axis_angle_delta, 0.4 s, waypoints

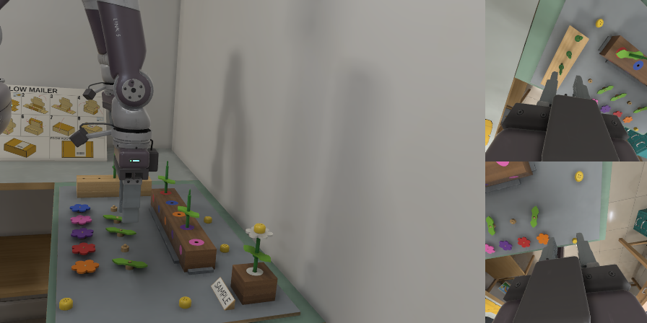R 372 -240 183, 0 0 -100, 0 -100 0, 40. L 412 347 205, 12 5 -99, 34 -94 -1, 33. Base. Camera 268 -1025 491, 36 90 -25, 93 -35 10

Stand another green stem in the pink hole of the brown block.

right position: 0.0 -0.1 0.0; rotation: 0.45 -0.87 0.22 0.2
left position: -0.8 1.0 -0.7; rotation: -0.02 -0.03 1.00 5.8
base: -0.1 0.0 0.0
